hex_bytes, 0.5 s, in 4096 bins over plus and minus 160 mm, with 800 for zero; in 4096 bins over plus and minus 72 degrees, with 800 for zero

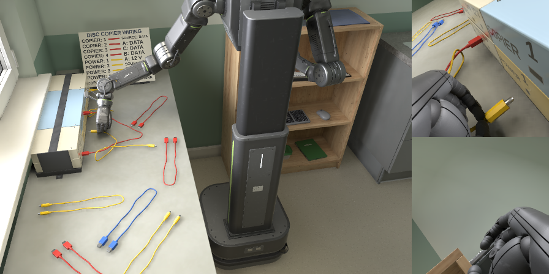R 249 736 1676, -42 49 76, -46 -84 29, 12, tips 14 22 90, 14 57 91, 5 36 62, -8 33 56, -18 33 50. L -456 960 1256, -25 97 -5, -22 0 98, 0, tips 14 -32 91, 16 -44 92, 6 -38 54, -9 -36 48, -18 -35 43. Base. Camera 1783, 0 62 79, 100 -1 0

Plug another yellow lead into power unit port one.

800800800800800800D7A80080080080080080080080080080080080080080080089983780C800800800FFF800800800800800800800800800800800800800800800800800800
